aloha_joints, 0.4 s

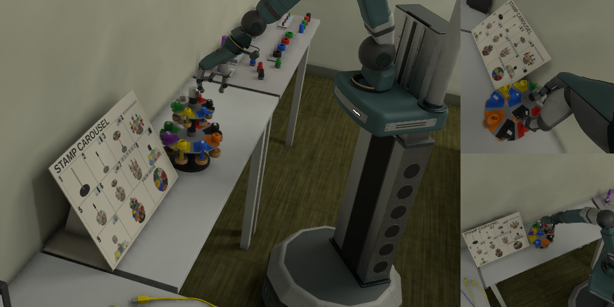R joints 9 16 120 7 0, 575 -63 266, 1 0 -100, 99 -15 1, 28, tips 15 15 124, 15 73 125, 7 43 74. Torso joints 702. Base. Camera 1073 1408 1071, -31 -77 -55, -95 31 9
[0.150, 0.281, 2.086, 0.123, -0.002, 0.30, 0.015, 0.015, 0.124, 0.015, 0.073, 0.125, 0.007, 0.043, 0.074, 0.702, 0.000, 0.000, 0.000]

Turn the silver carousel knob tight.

[0.124, 0.321, 2.025, 0.148, 0.001, 0.32, 0.015, 0.015, 0.124, 0.016, 0.078, 0.125, 0.007, 0.043, 0.074, 0.701, 0.000, 0.000, 0.001]
